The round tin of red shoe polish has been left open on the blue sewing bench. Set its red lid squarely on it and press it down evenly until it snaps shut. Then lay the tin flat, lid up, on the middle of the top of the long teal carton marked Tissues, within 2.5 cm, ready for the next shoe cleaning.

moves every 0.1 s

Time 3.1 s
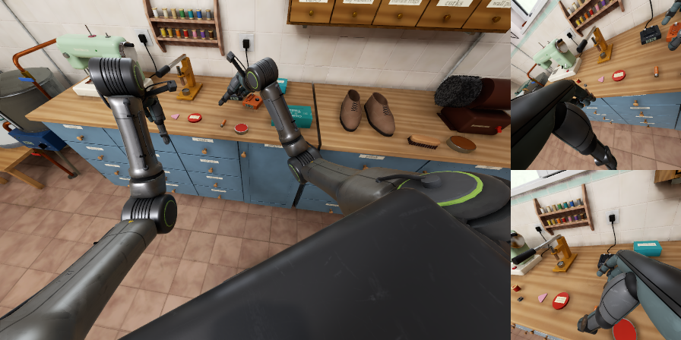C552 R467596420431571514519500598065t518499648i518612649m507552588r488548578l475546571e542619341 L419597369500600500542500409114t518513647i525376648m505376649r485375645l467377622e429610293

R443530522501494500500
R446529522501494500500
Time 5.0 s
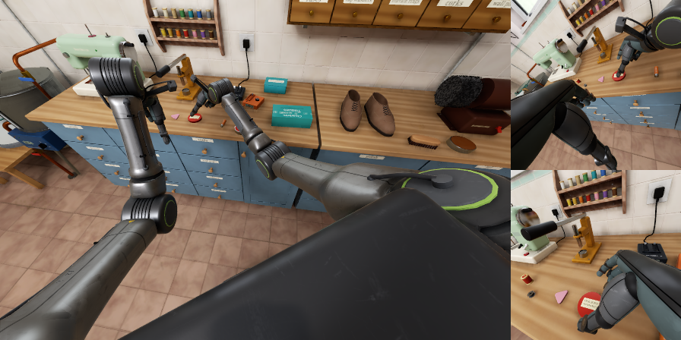C552 R430618435430572507509499600065t518499648i518612649m507552588r488548578l475546571e515610340 L419597368500600500542500409114t518513647i525376648m505376649r485375645l467377622e430610293

hold
R498506499i500499500
R495514499t500504500i500495500
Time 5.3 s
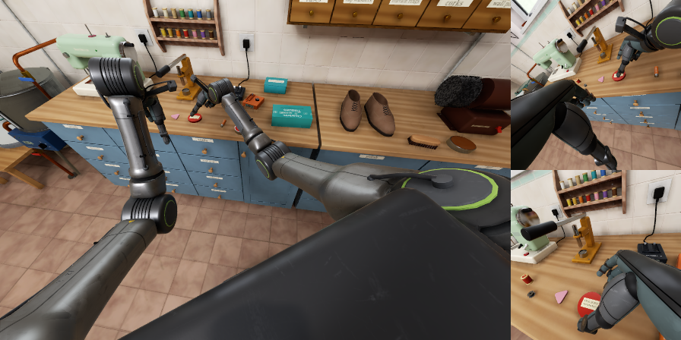C552 R429618435430572507509499600065t518499648i518612649m507552588r488548578l475546571e515610340 L419597368500600500542500409114t518513647i525376648m505376649r485375645l467377622e430610293

R492522499
R490526499
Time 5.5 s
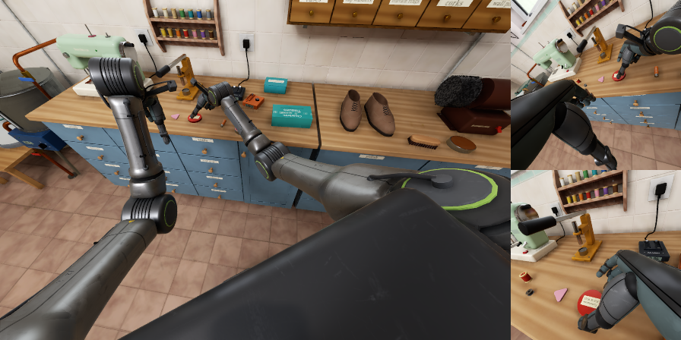C552 R428622435430572507509499600061t518501648i518608649m507552588r488548578l475546571e514611339 L419597368500600500542500409114t518513647i525376648m505376649r485375645l467377622e430610293

R491525499t500502500i500496500
R492522498t500511500i501487500m500500497r500500498l500501498
